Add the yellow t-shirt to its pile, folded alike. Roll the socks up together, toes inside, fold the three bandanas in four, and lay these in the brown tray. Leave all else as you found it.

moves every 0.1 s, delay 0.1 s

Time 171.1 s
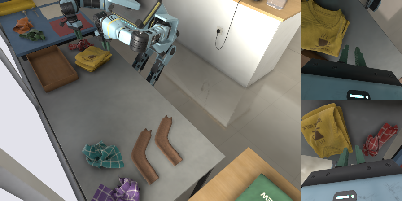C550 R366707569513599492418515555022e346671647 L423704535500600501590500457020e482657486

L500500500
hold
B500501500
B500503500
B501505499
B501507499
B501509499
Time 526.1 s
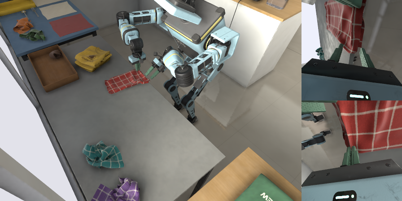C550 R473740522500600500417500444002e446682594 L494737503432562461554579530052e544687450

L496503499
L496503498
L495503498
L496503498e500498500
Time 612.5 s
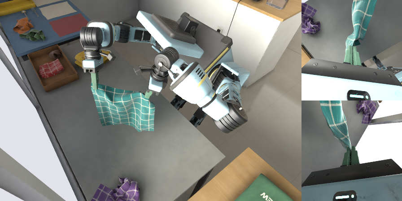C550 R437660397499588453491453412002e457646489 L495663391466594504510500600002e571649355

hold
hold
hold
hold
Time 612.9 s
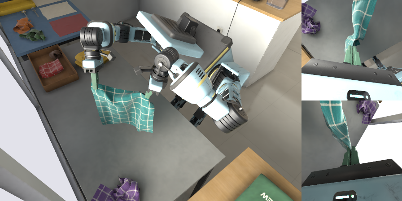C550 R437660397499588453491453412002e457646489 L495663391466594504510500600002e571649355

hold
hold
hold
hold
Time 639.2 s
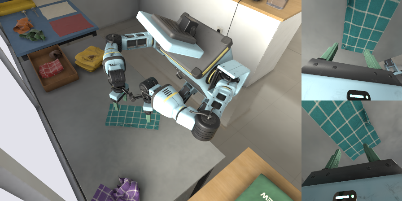C550 R456723427499600498449498414070e442672504 L497721409500600499515501599080e554668357

R505498510500514500500 L494496494500517500493
R505499508500514500500 L493498494500517500500
R505499506500513499500 L493500495500517500500
R505500504500513499500e500496502 L493501495500517500500
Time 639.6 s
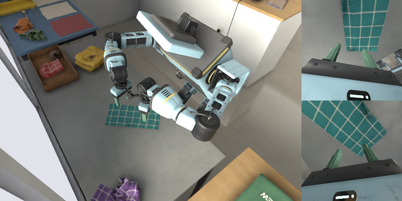C550 R458722432499600499432499427066e441671507 L494719407500600499541500591066e553669357

R505501504500513500500 L492500496500518500500
R505500505500513500500 L491501497500518500500
R506501505500512500500 L491501497500517499500
R506500504500512500500 L490500497500517500500
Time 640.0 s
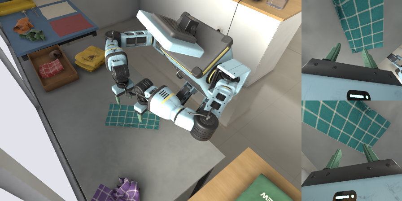C550 R460722434500600499419499442066e441670508 L491719405500600499563500577066e552670358

R506500503500513500500 L490500498500517500500
R506500503500513500500 L490501498500517500500
R506501503499513500500 L490501499500518500500e494499504
R506501503499513500500e500497502 L489501499500518500500e494498504
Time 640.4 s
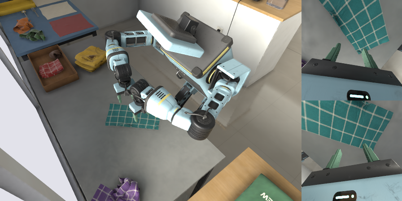C550 R463722435500600500409499459066e441670509 L487719404501600499581500559066e549671360

R506500502500512500500 L489501500500517500500
R506500501500512500500 L489501500500517500500
R507501500500513500500 L488502500500517500500
R507501499500513500500 L487502501501517500500
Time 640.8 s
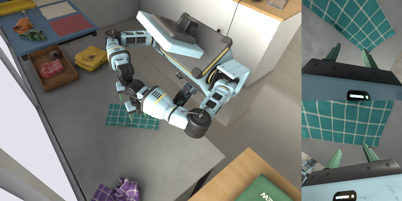C550 R465722436499600499403499477066e441669509 L482720403501600499594500535066e546671362

R507501499500512500500 L488502502501517500500
R508502498499512500500 L488502502500517500500
R508502498499512500500 L488503502500517501500
R506501498500510500500 L489503502500514501500
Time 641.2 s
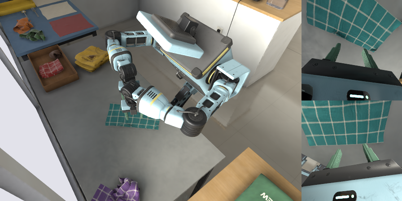C550 R469723436499600499400499496066e441669508 L477721404501600500600499510066e542672365

R505501498500508500500 L491502501500511500500
R504501498500506500500 L494501501500508500500
R502501499500503499500 L497501501500505500500
R501500499
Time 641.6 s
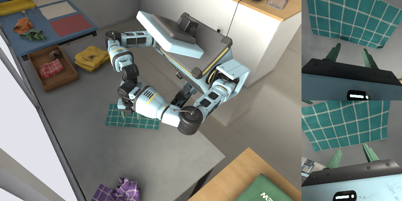C550 R471723435499600499400499509066e442669506 L473722405501600500600499492066e539673367

R500500500500501500500
L500500500
R500500500
hold
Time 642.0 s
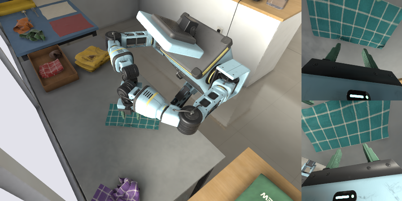C550 R471723435500600499401500510066e442670506 L472722405501600500600499490066e539673367

hold
R500502500 L500502500
R501504500 L499504500e499498501
R501508501 L499508500
R502512502 L499511500
R503517502500499499500 L499517499
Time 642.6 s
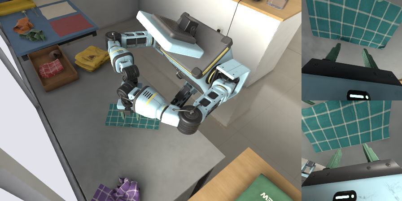C550 R472725435500600499401500510066e442670506 L472723405501600500600499490066e539673367

R503519501e499507501 L498520499
R503521501 L498521499500500501500
R503520501 L498520500
R503517501 L498518499
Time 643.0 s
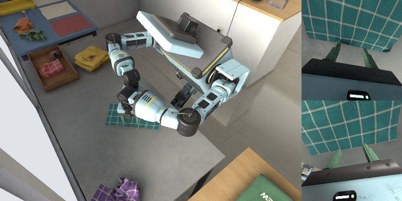C550 R473733436500600499400500509066e441674506 L471731404500600500600500490066e539678367

R502514501500500499500 L498514500
R501510501 L499510500
R500505501 L500505500
R501502500 L500502500
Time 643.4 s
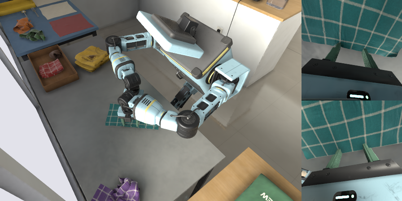C550 R474739436501600499400501509066e441678506 L471738404500600500600500490066e539681367

hold
R500500500
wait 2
R500500500
hold
R500502500 L500502500
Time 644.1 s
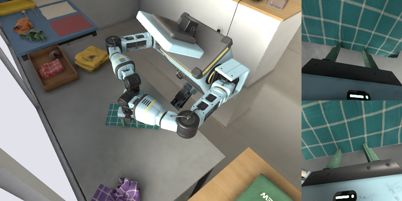C550 R474740436501600499400501509066e441678506 L471738404500600500600500490066e539682367

R500503500 L500503500
R500503500 L500504500
R500503500 L500504500
R500504500 L500504500
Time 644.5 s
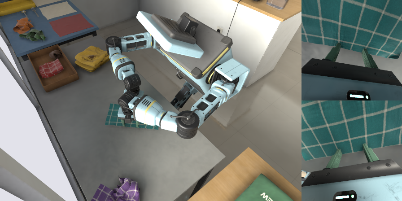C550 R474741436501600500400501509066e441679506 L471740404500600500600500490066e539682367

R500504500 L500503500
R500504500 L500504499
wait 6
R500503500
hold
R500503500501500500493 L500504500500500500493
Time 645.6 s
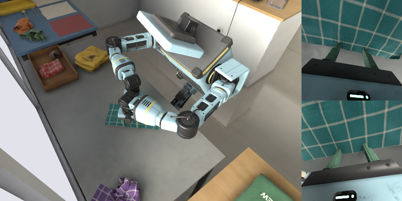C550 R474741436501600499400501509066e441679506 L471740404499600500600501490066e539683367

hold
R500504500 L500504499500500500497
R500504500500500500497
hold
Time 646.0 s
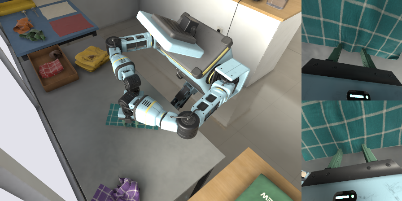C550 R474741436501600500400501509056e441679506 L471740404499600500600501490057e539683367

hold
R499503500501500500494 L500504499500500500493
hold
hold
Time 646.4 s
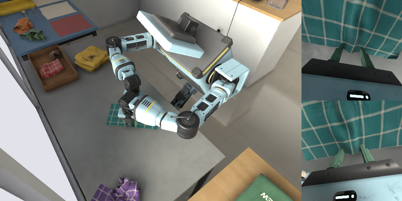C550 R474741436502600500400502509050e441679506 L471740404499600500600501490050e539683367

hold
R500504500
hold
hold
hold
R499503500
hold
hold
R500504500
hold
hold
hold
hold
R499503500
hold
hold
R500504500
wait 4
R499503500
hold
hold
R500504500
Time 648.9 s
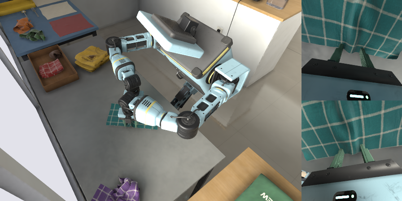C550 R474741436501600500400501509050e441679506 L471740404499600500600501490050e539683367

hold
hold
R499503500
hold
R500504500500500500500
hold
hold
R499503500
hold
hold
R500504500
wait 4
R499503500
hold
hold
R500504500
hold
hold
hold
R499503500500500500493 L500504499500500500493
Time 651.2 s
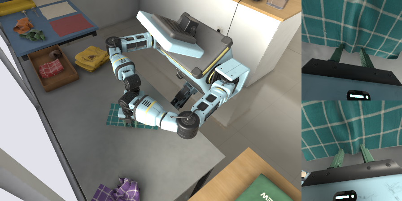C550 R474741436501600500400501509050e441679506 L471740404499600500600501490050e539683367

hold
R500504500500500500497 L499504500500500500497
hold
L500504499
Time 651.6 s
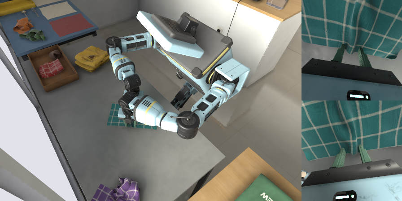C550 R474741436501600499400501509041e441680506 L471740404499600500600501490041e539683367

hold
hold
R500503501
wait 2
R500503500501500500493 L500504499499500500493
hold
R499504500501500500496 L500504500500500500500
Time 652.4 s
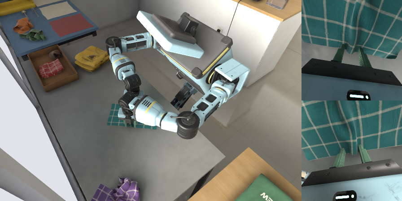C550 R474741436501600499400501509036e441680506 L471740404499600500600501490037e539683367

L500504500500500500497
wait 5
R499503501
hold
R499504500
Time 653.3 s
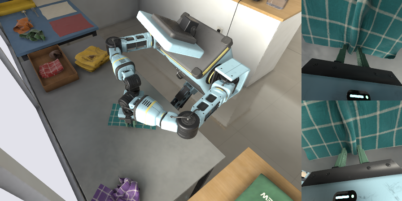C550 R474741436501600500400501509032e441680506 L471740404499600500600501490031e539683367

hold
hold
hold
hold
hold
hold
R499503500
hold
hold
R499504501
hold
hold
hold
R499503500
hold
R499504500
hold
hold
hold
hold
hold
R499503501
hold
R499504500
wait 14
R499503500500500500493 L499504499500500500493
hold
